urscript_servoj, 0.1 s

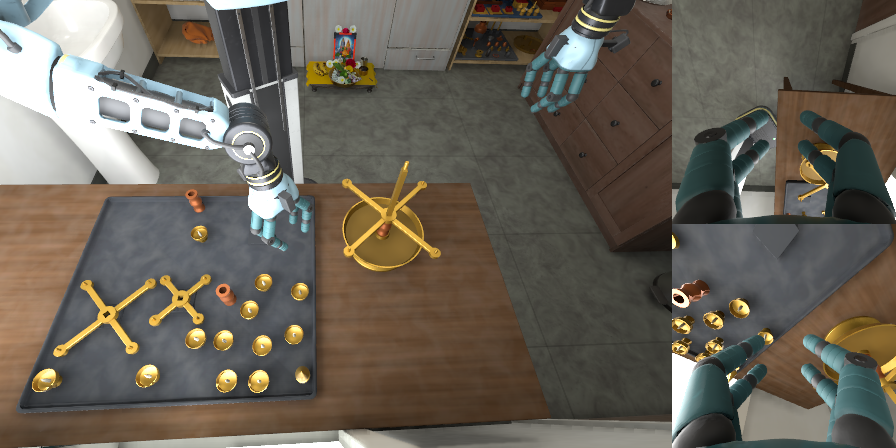R joints 78 54 -112 114 55 -56 -31, 436 -189 160, 25 8 -97, -24 97 1, 39, tips 18 -28 131, 19 28 131, -19 28 131, -19 -28 131. L joints 100 64 -109 89 -85 79 -5, 502 379 299, 0 0 -100, 88 -47 0, 32, tips 19 24 131, 19 -24 131, -19 -24 131, -19 24 131. Torso joints 852. Base. Camera 730 -297 686, -42 32 -85, 54 84 5
servoj([1.3602, 0.9490, -1.9509, 1.9966, 0.9612, -0.9728, -0.5412]) # right
rq_move(165) # right
set_thumb([0.018, -0.028, 0.131]) # right
set_index([0.019, 0.028, 0.131]) # right
set_middle([-0.019, 0.028, 0.131]) # right
set_ring([-0.019, -0.028, 0.131]) # right
servoj([1.7393, 1.1239, -1.9093, 1.5474, -1.4902, 1.3808, -0.0836]) # left
rq_move(182) # left
set_thumb([0.019, 0.024, 0.131]) # left
set_index([0.019, -0.024, 0.131]) # left
set_middle([-0.019, -0.024, 0.131]) # left
set_ring([-0.019, 0.024, 0.131]) # left
set_torso([0.852])
set_base([0.000, 0.000, 0.0000])

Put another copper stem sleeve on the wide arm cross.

servoj([1.2950, 1.2023, -2.0032, 2.0101, 0.7993, -0.7538, -0.6435]) # right
servoj([1.7393, 1.1230, -1.9096, 1.5470, -1.4913, 1.3807, -0.0830]) # left
set_index([0.019, -0.025, 0.131]) # left
set_ring([-0.019, 0.025, 0.131]) # left
